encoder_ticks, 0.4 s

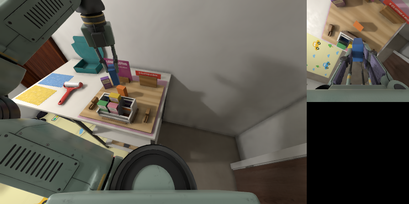R joints -79 114 62 97 60 111 -45, 616 174 262, 0 0 -100, 26 -96 0, 27. Torso joints 577. Base. Camera 232 0 501, 63 0 -78, 0 -100 0
1144,3347,2756,3156,2733,3317,1535,27,577,0,0,2048

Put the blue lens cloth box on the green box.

1102,3334,2751,3144,2747,3335,1262,25,577,0,0,2048
